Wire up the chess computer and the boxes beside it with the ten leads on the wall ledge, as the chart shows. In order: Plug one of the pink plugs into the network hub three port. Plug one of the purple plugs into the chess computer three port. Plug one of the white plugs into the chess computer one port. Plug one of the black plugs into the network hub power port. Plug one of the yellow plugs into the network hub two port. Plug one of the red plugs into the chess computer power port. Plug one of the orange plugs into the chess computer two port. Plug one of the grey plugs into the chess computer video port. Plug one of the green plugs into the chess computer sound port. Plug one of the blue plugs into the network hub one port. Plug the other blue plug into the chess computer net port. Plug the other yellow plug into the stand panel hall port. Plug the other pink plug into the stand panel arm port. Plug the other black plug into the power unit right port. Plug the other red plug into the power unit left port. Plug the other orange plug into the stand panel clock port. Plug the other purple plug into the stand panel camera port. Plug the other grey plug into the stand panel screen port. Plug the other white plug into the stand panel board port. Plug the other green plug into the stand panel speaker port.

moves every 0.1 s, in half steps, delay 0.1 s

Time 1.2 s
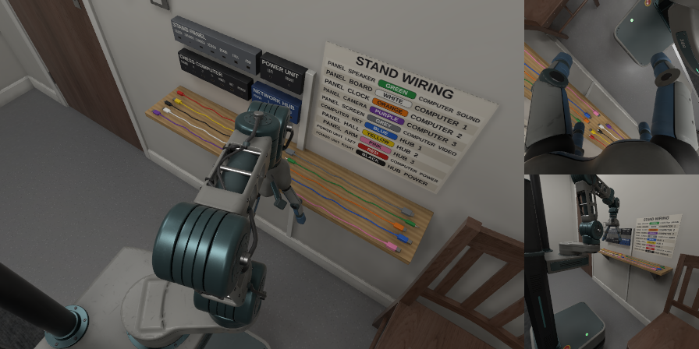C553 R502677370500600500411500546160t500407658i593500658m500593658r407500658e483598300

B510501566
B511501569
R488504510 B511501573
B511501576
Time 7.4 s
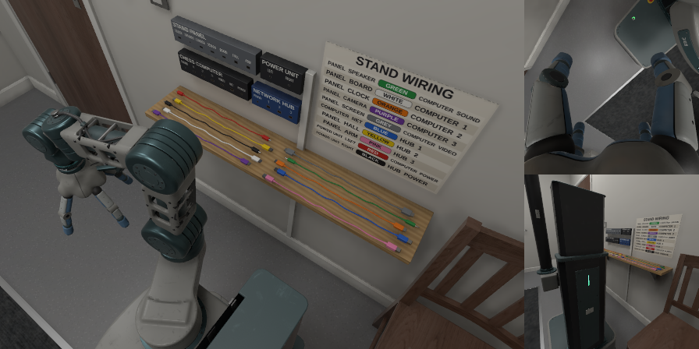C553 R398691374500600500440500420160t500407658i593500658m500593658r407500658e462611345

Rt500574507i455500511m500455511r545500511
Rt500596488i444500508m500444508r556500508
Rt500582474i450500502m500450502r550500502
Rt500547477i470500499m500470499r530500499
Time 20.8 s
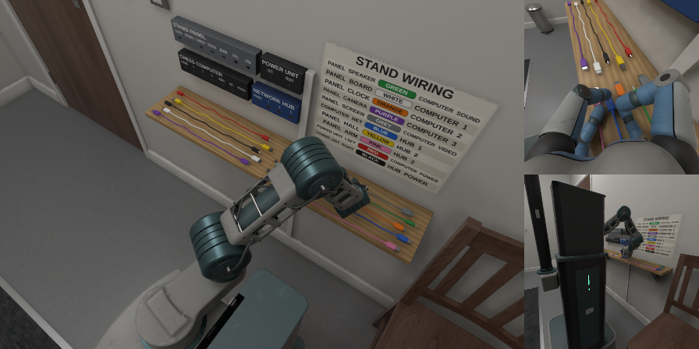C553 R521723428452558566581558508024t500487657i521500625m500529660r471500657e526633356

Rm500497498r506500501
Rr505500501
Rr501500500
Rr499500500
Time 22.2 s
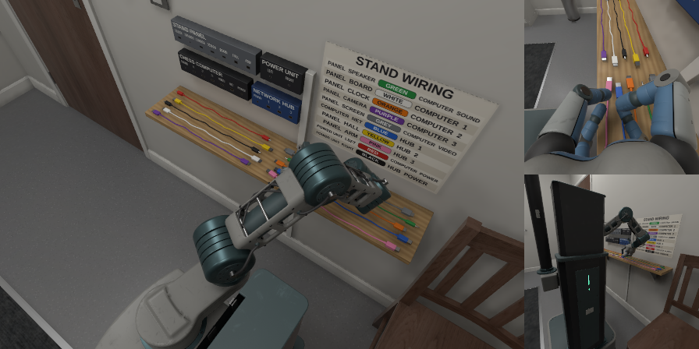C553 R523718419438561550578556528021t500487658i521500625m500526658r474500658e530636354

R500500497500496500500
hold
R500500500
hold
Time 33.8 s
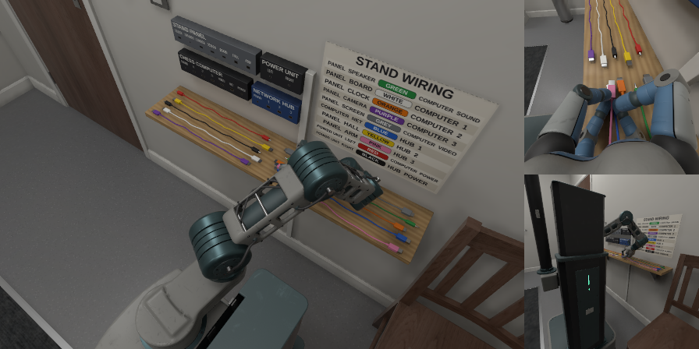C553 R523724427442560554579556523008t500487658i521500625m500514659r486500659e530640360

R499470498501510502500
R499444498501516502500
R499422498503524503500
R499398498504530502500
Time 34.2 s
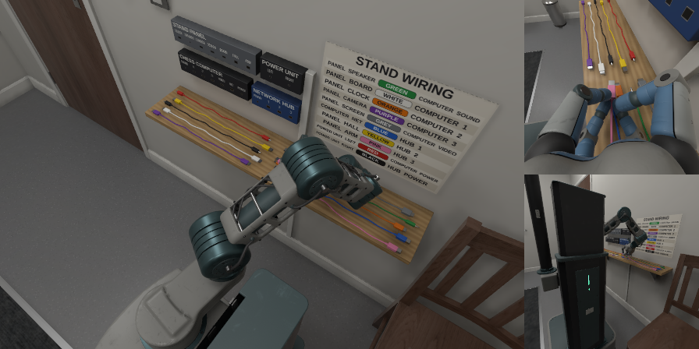C553 R523713427448559562581557513008t500487658i521500625m500514659r486500659e523631356

R497384497504534502500e422422453
R496378498503536503500
R497376497504538505500
R496376498505538503500
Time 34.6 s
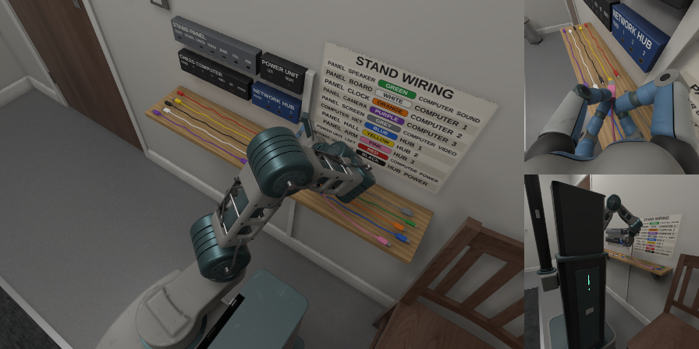C553 R523687427466557575581558492008t500487658i521500625m500514659r486500659e504615346

R496376498506538501500
R496376498506540501500
R494378499507544502500
R494380499507546502500
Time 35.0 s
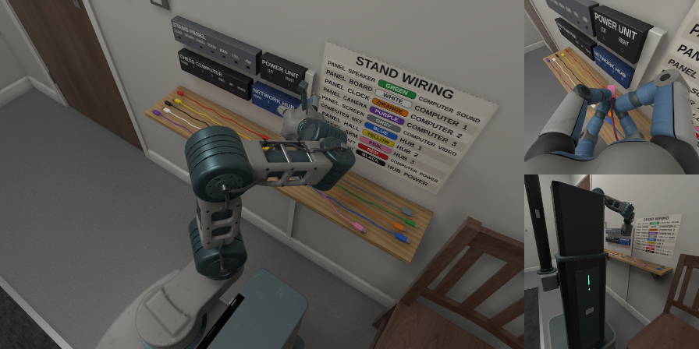C553 R523661427490553584575560471008t500487658i521500625m500514659r486500659e478610340

R497386500506548501500
R500398497507550499500
R506412492507550499500
R519430482506544498500
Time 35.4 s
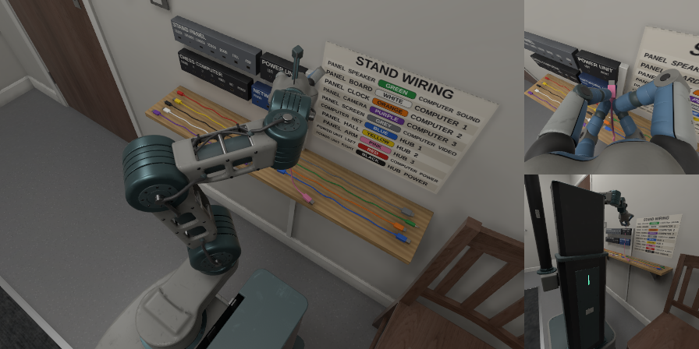C553 R524638426521550584560562449008t500487658i521500625m500514659r486500659e455613337

R532448470503540497500
R549466459503534497500
R557478453503528497500
R558488454503524497500
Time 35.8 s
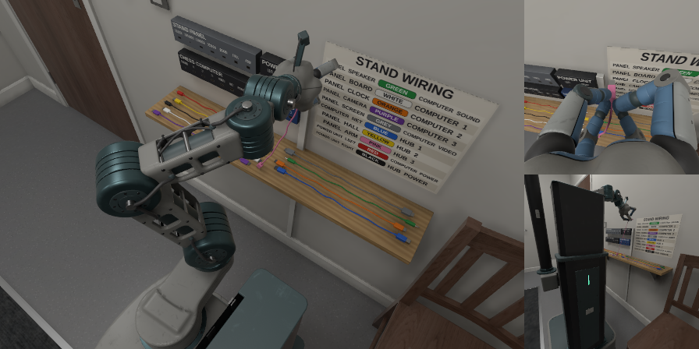C553 R534630418542547577546562437008t500487658i521500625m500514659r486500659e448615337

R550492461502520499500
R532496473502514499500
R521496482502510499500
R508480491500506500500
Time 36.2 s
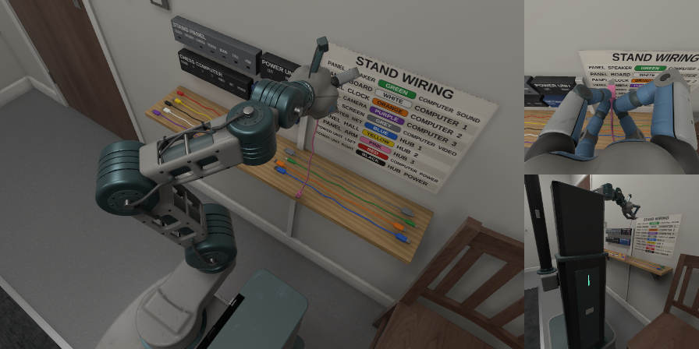C553 R542629411551545573539563433008t500487658i521500625m500514659r486500659e448615338

R496464498
R477464501
R460474502
R443484501
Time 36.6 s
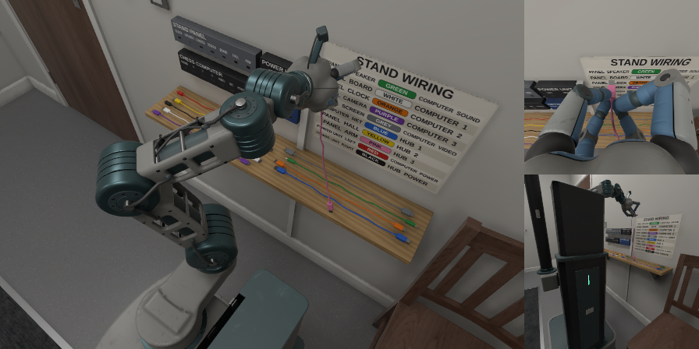C553 R538622411552546572538563432008t500487658i521500625m500514659r486500659e446616337

R435494500
R430500501
R432500502
R432500502
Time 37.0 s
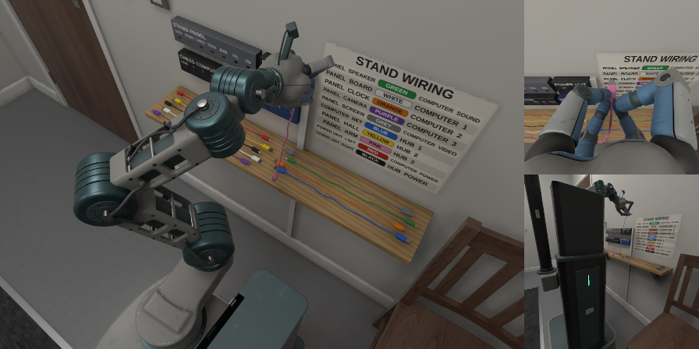C553 R523621411552545572538563433008t500487658i521500625m500514659r486500659e436620335

R430502501
R429512502
R432526502
R437548503498500501500
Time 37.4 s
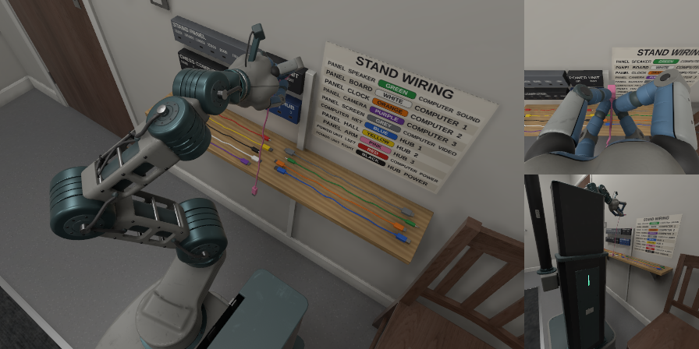C553 R509624412552545572539563433008t500487658i521500625m500514659r486500659e424626331

R446568504496500501500
R468586511494500502500
R491598520
R516604531495500504500
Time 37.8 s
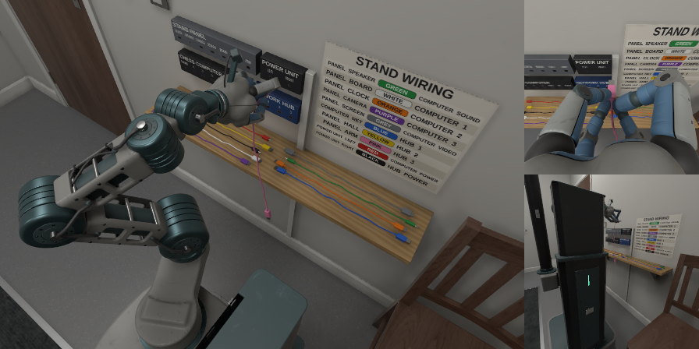C553 R501641415551548571538562431008t500487658i521500625m500514659r486500659e411628331

R526606538
R533606543496502501500
R533606546496502501500
R533606546496500501500e573448553
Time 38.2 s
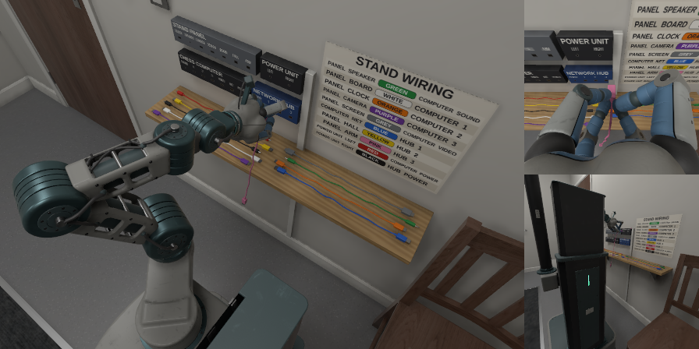C553 R508664423551551570537561429008t500487658i521500625m500514659r486500659e421617332

R533604546496500501500e574454576
R531596547497502503500e579470582
R530588548e580488577
R525568549498500501500
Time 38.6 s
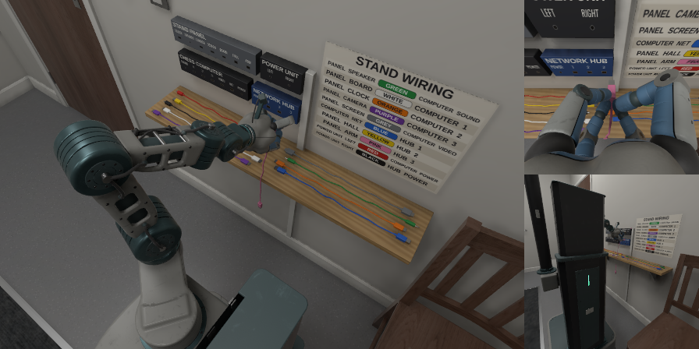C553 R513683432550554568535559427008t500487658i521500625m500514659r486500659e434610345

R518548550
R512524542
R503510531
R495500519
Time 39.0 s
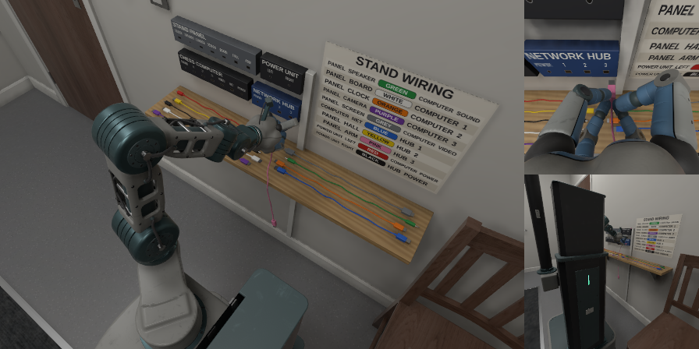C553 R517692442550554568535559427008t500487658i521500625m500514659r486500659e446611357

R493498511
R497498505
hold
hold
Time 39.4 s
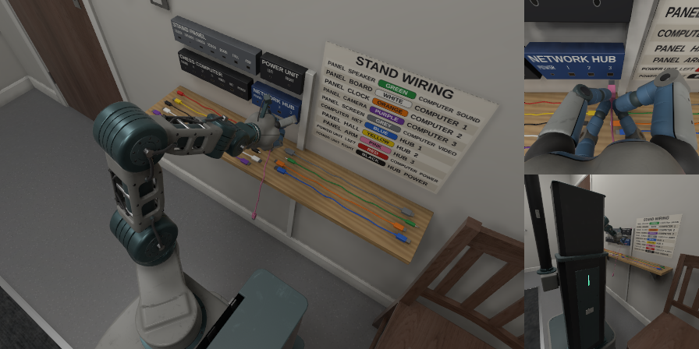C553 R516692443550554568535559427008t500487658i521500625m500514659r486500659e446611357

hold
hold
hold
hold
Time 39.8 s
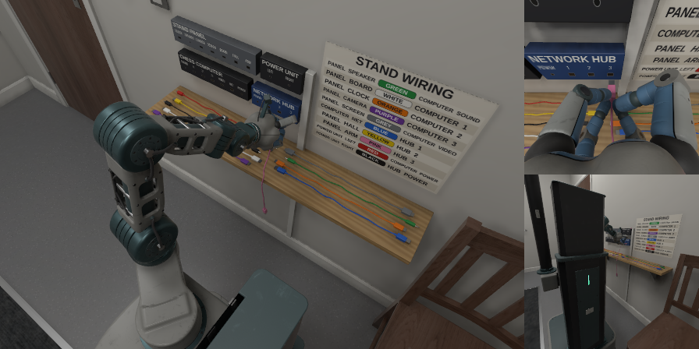C553 R516692443550554568535559427008t500487658i521500625m500514659r486500659e446611357

hold
hold
hold
hold
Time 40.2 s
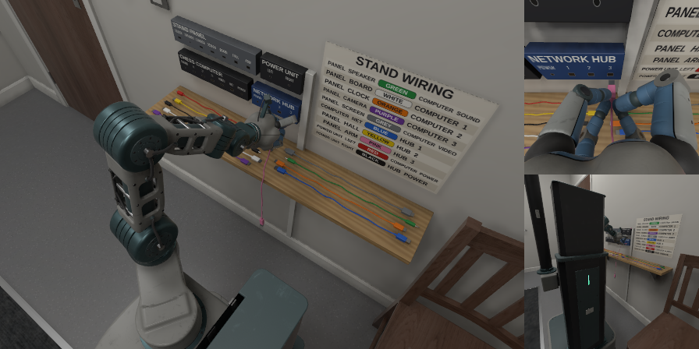C553 R516692443550554568535559427008t500487658i521500625m500514659r486500659e446611357

hold
hold
hold
hold
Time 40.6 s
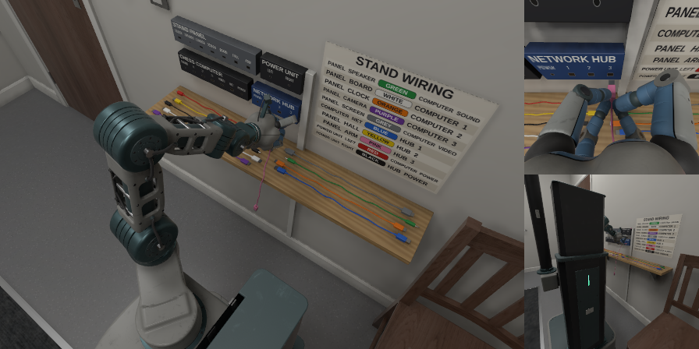C553 R516692443550554568535559427008t500487658i521500625m500514659r486500659e446611357

hold
hold
hold
hold
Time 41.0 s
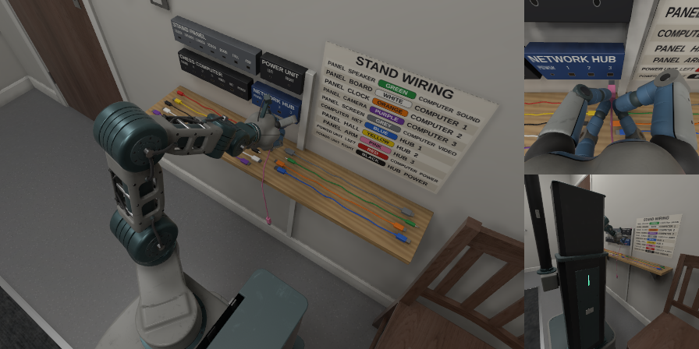C553 R516692443550554568535559427008t500487658i521500625m500514659r486500659e446611357

hold
hold
hold
hold
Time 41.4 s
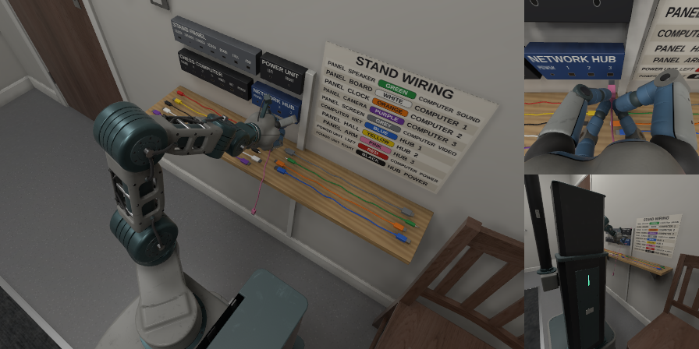C553 R516692443550554568535559427008t500487658i521500625m500514659r486500659e446611357

hold
hold
hold
hold
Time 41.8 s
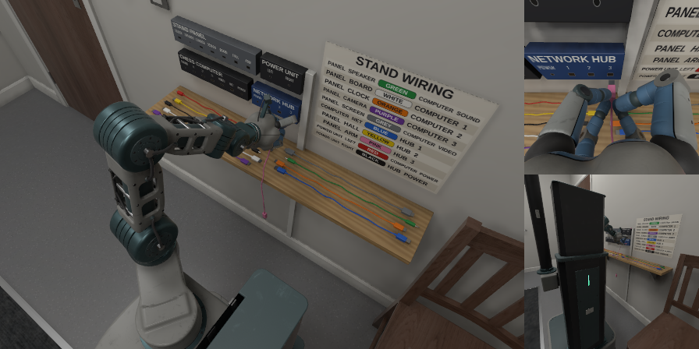C553 R516692443550554568535559427008t500487658i521500625m500514659r486500659e446611357

hold
hold
hold
hold
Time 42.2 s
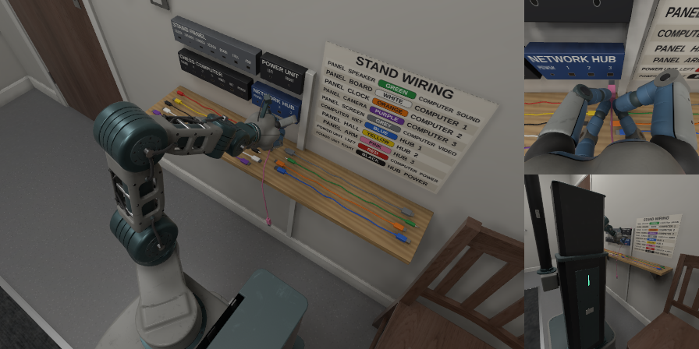C553 R516692443550554568535559427008t500487658i521500625m500514659r486500659e446611357

hold
hold
hold
hold
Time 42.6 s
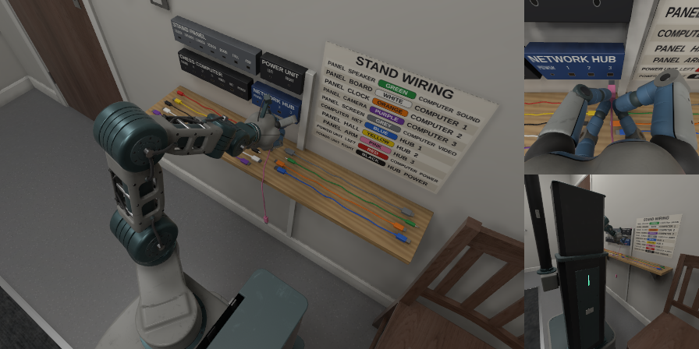C553 R516692443550554568535559427008t500487658i521500625m500514659r486500659e446611357

hold
hold
hold
hold
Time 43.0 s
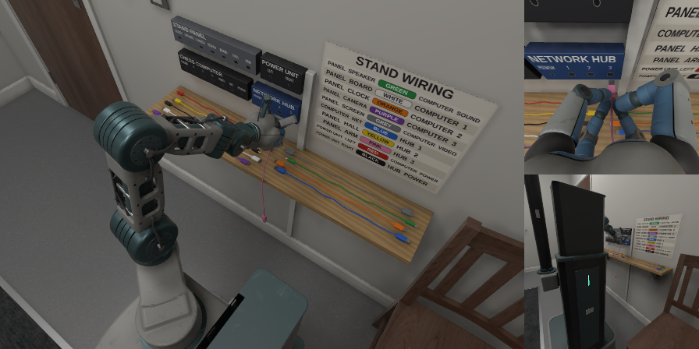C553 R516692443550554568535559427008t500487658i521500625m500514659r486500659e446611357

hold
hold
hold
hold
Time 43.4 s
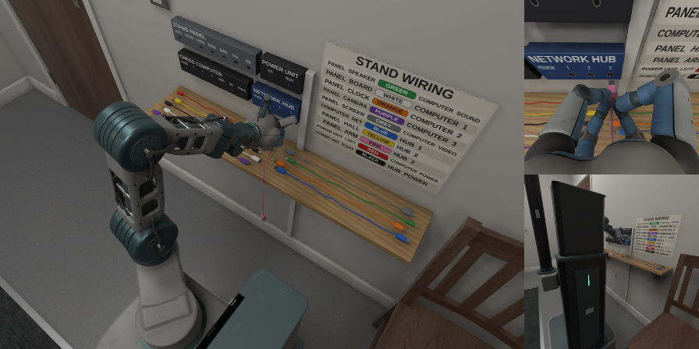C553 R516692443550554568535559427008t500487658i521500625m500514659r486500659e446611357

hold
hold
hold
hold
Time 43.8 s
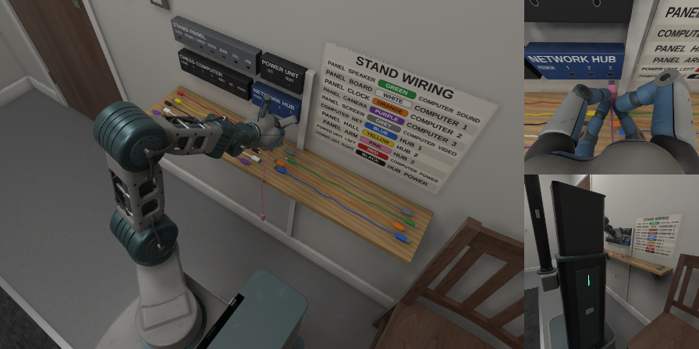C553 R516692443550554568535559427008t500487658i521500625m500514659r486500659e446611357

hold
hold
hold
hold
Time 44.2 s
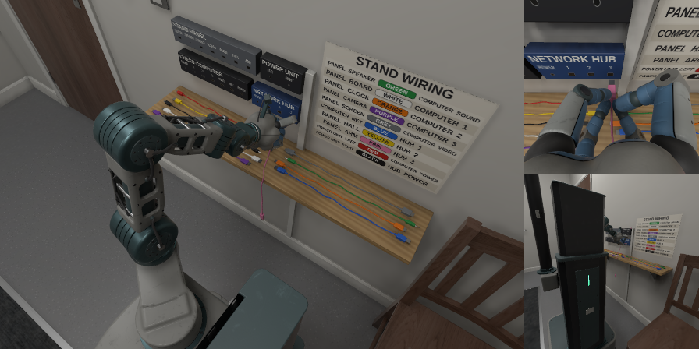C553 R516692443550554568535559427008t500487658i521500625m500514659r486500659e446611357

R500500503
R502500506498500501500
R505502512
R506502513498500501500
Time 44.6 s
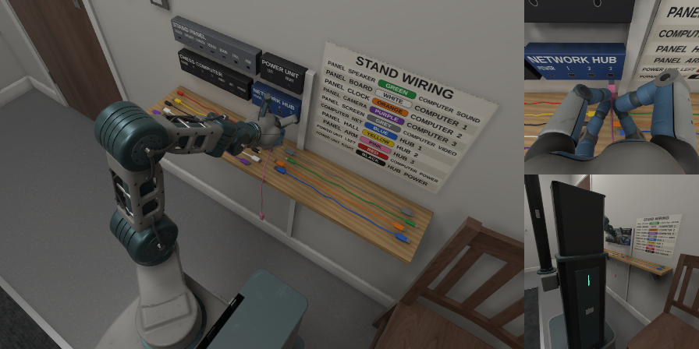C553 R516692444549555567535558427008t500487658i521500625m500514659r486500659e447612358

R507500515
R506500513498500501500
R506500510
R505500509
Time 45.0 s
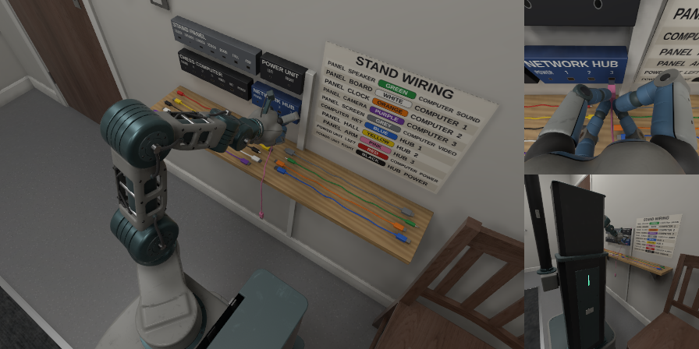C553 R518693447549556567534558426008t500487658i521500625m500514659r486500659e448612360

R506498508
R506498508
R505500506
R505500506
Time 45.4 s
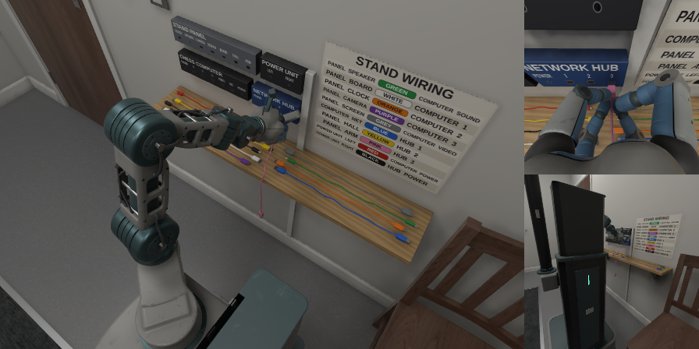C553 R519693448549556567534558426008t500487658i521500625m500514659r486500659e449612361

hold
hold
hold
R503498503
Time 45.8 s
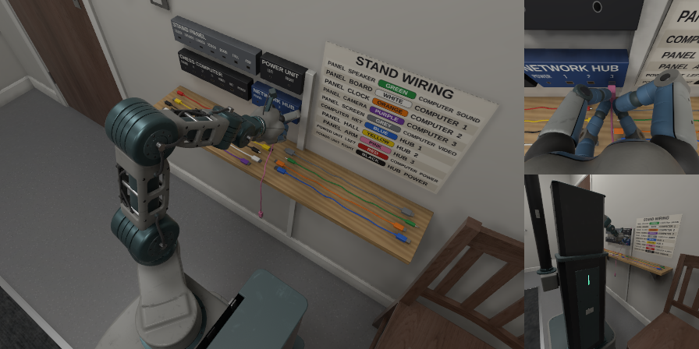C553 R519693449549556567534558426009t500487658i521500625m500514659r486500659e450613362

hold
R504498505
R506498508
R509498511
R510500512
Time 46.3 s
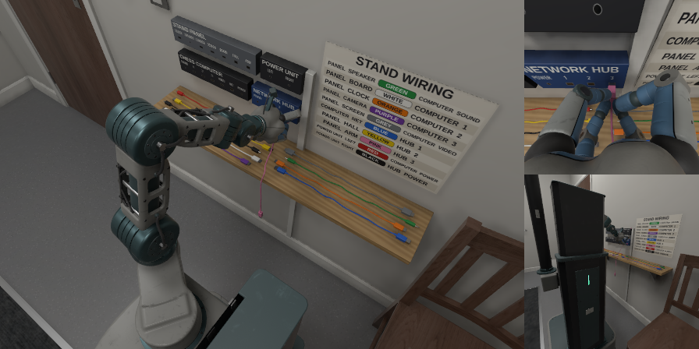C553 R519693450549556567534558426009t500487658i521500625m500514659r486500659e450613362

R512498514
R511498517
R511498517
hold
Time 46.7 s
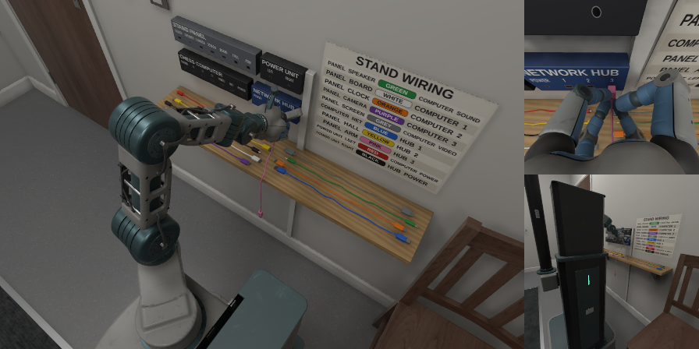C553 R520693451549557566534558426009t500487658i521500625m500514659r486500659e451613363

R506496510
R505498509
R501498502
R499498498
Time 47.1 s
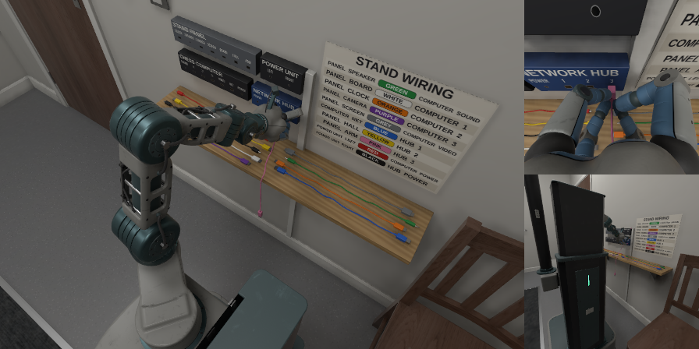C553 R520693451549557567534558426009t500487658i521500625m500514659r486500659e451613363

hold
hold
R500498500
Rm500506500r494500500
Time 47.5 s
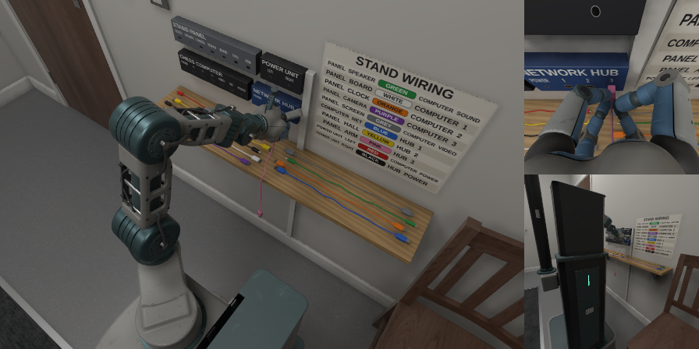C553 R520693450549556567534558426009t500487658i521500625m500514659r486500659e451613363

hold
Rm500506500r494500500
Rm500506500r494500500
Rm500505499r494500499
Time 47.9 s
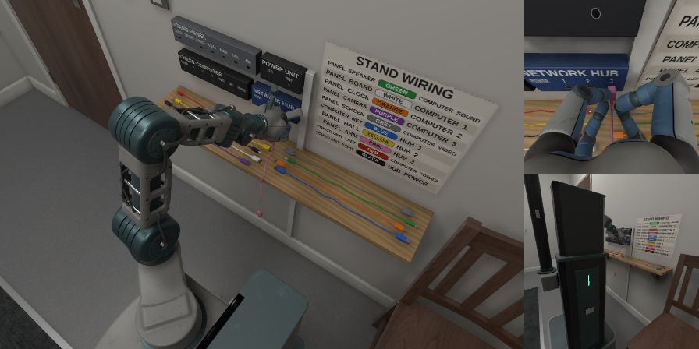C553 R520692451549556567534558426015t500487658i521500625m500521659r479500659e451613363

Rr496500499
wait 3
Rr500500499
hold
Rm500500499
hold
R499498498
R496496495
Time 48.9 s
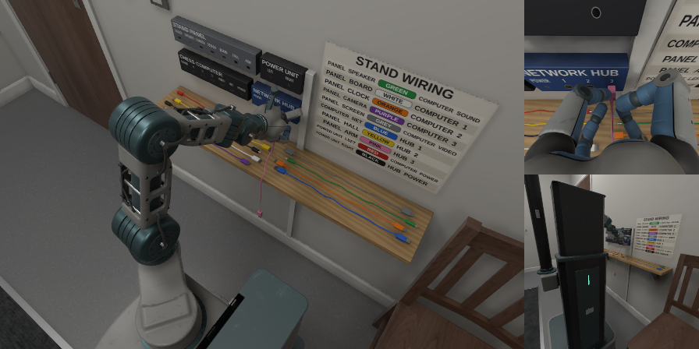C553 R520692450549556567535558426019t500487658i521500625m500524657r476500657e451613363

R490492488
R482484476
R477474460500502500500
R475468445498508501500
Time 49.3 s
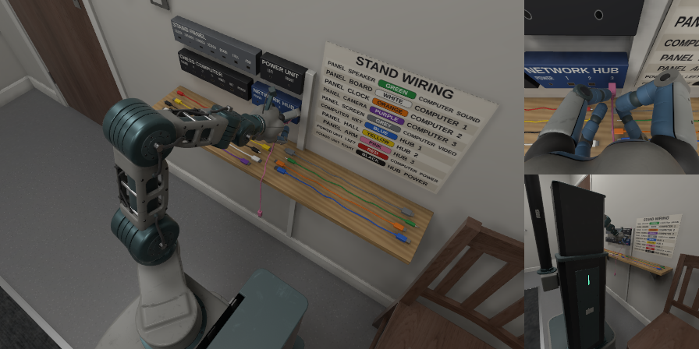C553 R517690447549556567534558426019t500487658i521500625m500524657r476500657e445611357

R478468433497518503500
R487472422495532504500
R499478420495540504500
R509484427497542505500
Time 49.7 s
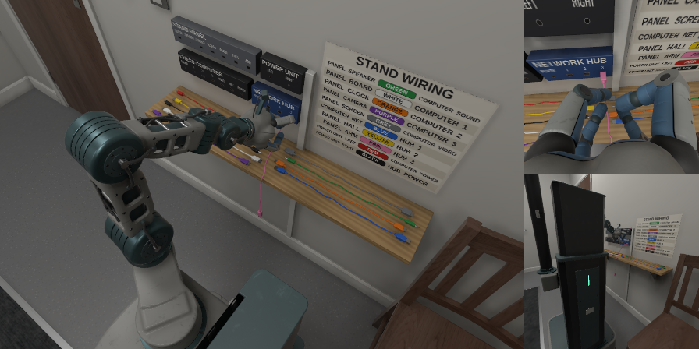C553 R514684431558558557521557421019t500487658i521500625m500524657r476500657e433610347

R514490439497540505500
R512494459495530504500
R508496475497520503500
R504498489
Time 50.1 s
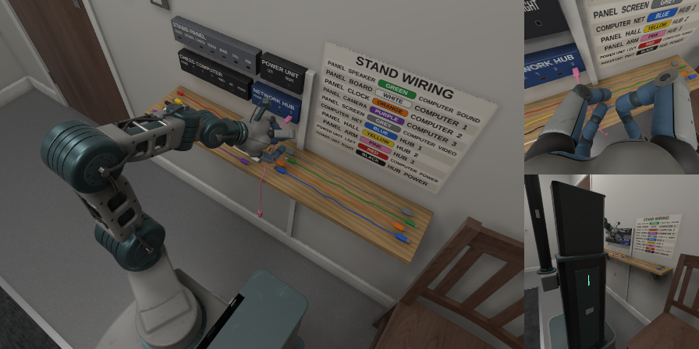C553 R516682420568561541499556417019t500487658i521500625m500524657r476500657e429610345

hold
hold
hold
B503500500
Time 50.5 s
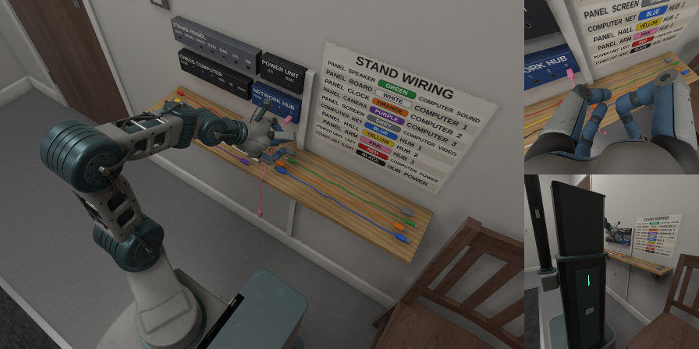C553 R516682419569562539497556417019t500487658i521500625m500524657r476500657e429610345

B510500500
B519500500
B527500500
B535500499
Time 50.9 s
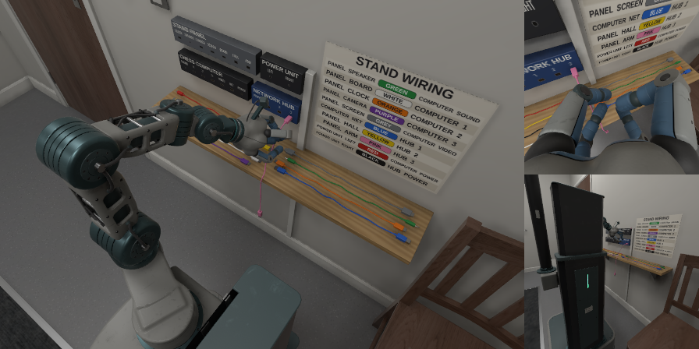C553 R512682422569562539497556417019t500487658i521500625m500524657r476500657e423610350

B543500499
B550500499
B556500499
B560500499
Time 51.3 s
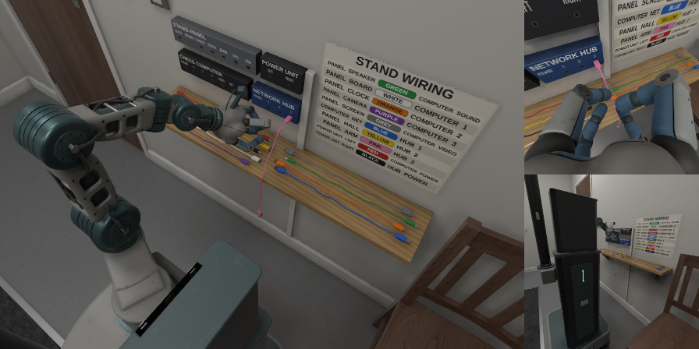C553 R496682434569562539497556417019t500487658i521500625m500524657r476500657e406610363

B564500499
B567500499
B568500499
B568500499
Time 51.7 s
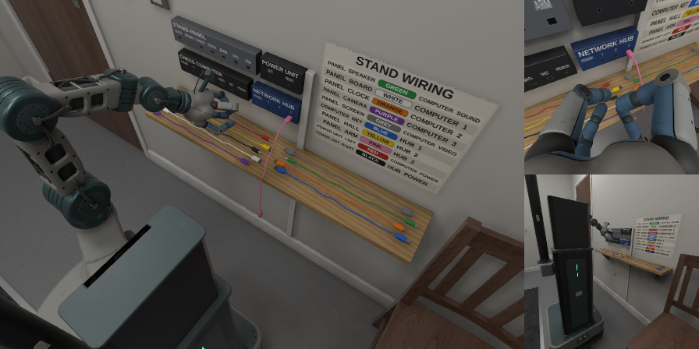C553 R476682449569562538496556417019t500487658i521500625m500524657r476500657e389610376

B567500499
B565500499
B562500499
B557500499
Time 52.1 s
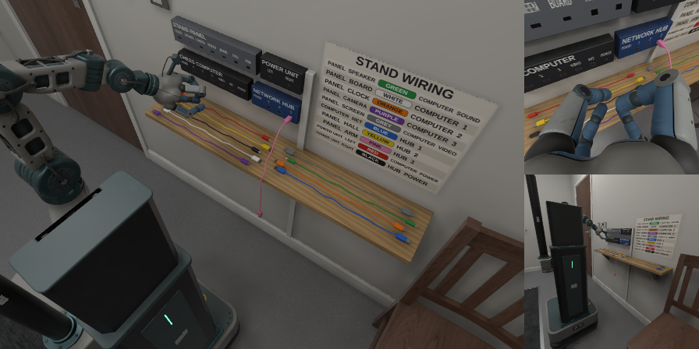C553 R450682469569562538496556417019t500487658i521500625m500524657r476500657e360610398

B552500499
B546500499
B538500499
B530500500
